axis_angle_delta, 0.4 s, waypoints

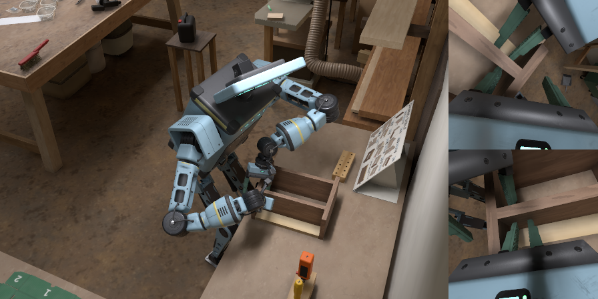R 346 -164 875, -17 64 -75, 97 25 0, 20. L 287 -154 888, 3 -45 -89, -70 -64 30, 85. Base. Camera 1030 -1185 2312, -48 55 -68, 78 62 -5

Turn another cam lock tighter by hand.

right position: -0.7 1.5 -0.1; rotation: 0.95 0.30 0.11 3.0
left position: 0.3 -1.2 -0.6; rotation: -0.74 0.06 -0.67 5.8; gripper: 8.4
